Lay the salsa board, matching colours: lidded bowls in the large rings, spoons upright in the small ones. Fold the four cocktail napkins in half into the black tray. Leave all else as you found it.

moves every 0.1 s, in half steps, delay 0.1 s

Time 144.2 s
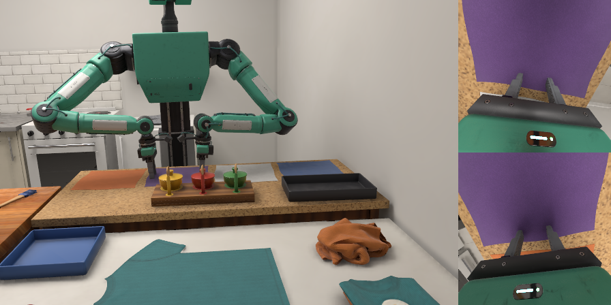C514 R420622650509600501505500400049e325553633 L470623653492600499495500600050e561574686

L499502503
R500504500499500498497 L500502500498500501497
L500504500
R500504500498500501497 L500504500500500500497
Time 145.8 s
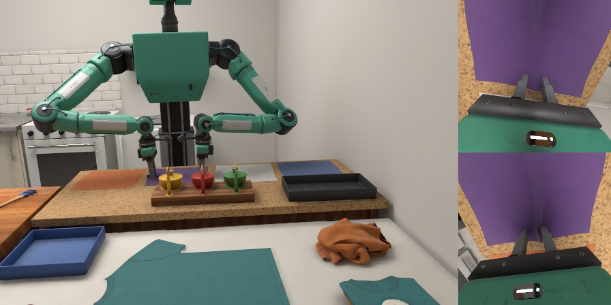C514 R420622651509600501505501400030e324553633 L469623653491600500494500600029e560574686

hold
R499504498498500501497 L502504499500500500497
hold
R498504501500500500497 L502504499500500500497
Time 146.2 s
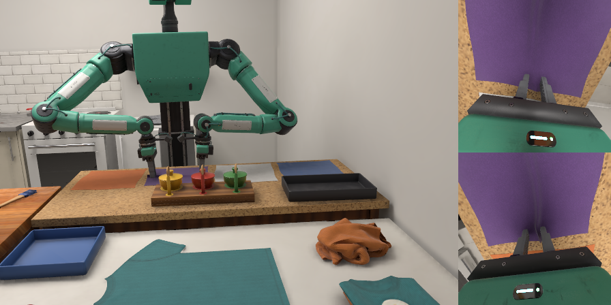C514 R420622650509600501505500400025e325553633 L469623653492600500495500600024e560574686

hold
R498504501500500500497 L500504500498500501497
hold
R498504501498500501497 L501504502499500498497
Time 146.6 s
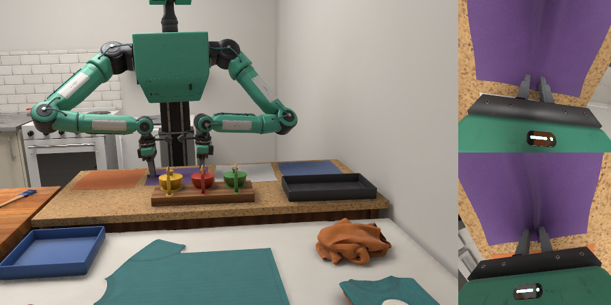C514 R420622650509600501505500400018e324553633 L469623653491600499495500600017e561574687

hold
R498504501500500500497 L502504499500500500497
hold
R498504501501500502497 L502504499498500501497
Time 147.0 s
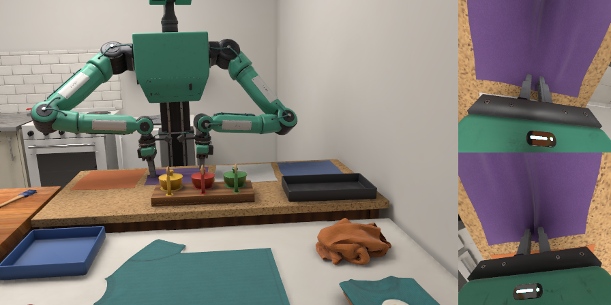C514 R420622650510600501505500400015e324553633 L469623653491600500495500600014e560574686

hold
R498504501498500501497 L500504500500500500497
hold
R499504503500500500497
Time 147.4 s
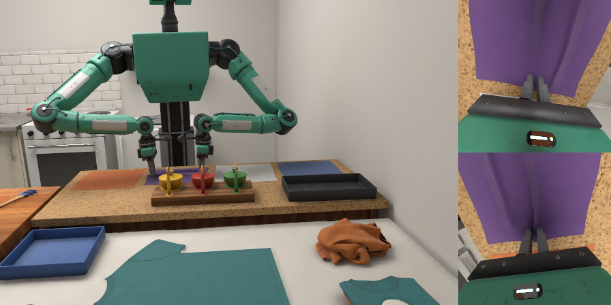C514 R420622650509600500505500400011e324553633 L469623653491600500495500600010e560574686

L501504502499500498497
R499504503
R499504503500500500497
hold
